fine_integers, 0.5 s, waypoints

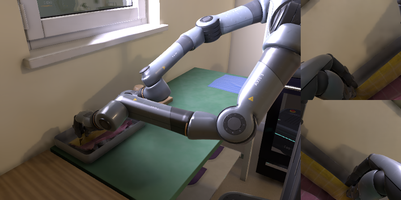R 641 139 848, 40 -9 -91, 89 -19 41, 0, tips 13 46 123, 24 55 123, 6 59 126, -13 51 121. L 693 320 848, 39 -14 -91, -87 29 -41, 0, tips 15 -44 123, 24 -55 124, 6 -55 125, -13 -50 121. Base. Camera 179 952 1344, 34 -84 -43, -93 -37 -3
64056,13936,84751,21655,17470,3704,0,1297,4573,12282,2420,5463,12342,560,5893,12576,-1288,5062,12114,69256,32015,84806,-16736,23182,-5035,0,1464,-4420,12316,2420,-5475,12380,560,-5539,12486,-1282,-4991,12136,0,0,0

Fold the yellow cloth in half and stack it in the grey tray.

61488,14693,83211,22122,17843,3191,8,2327,8344,10015,2250,3517,11350,560,4350,11834,-1287,5057,12115,66696,32806,83287,-17014,23556,-4299,8,2292,-8210,10031,2251,-3427,11356,560,-4165,11756,-1241,-5053,12135,0,0,-2
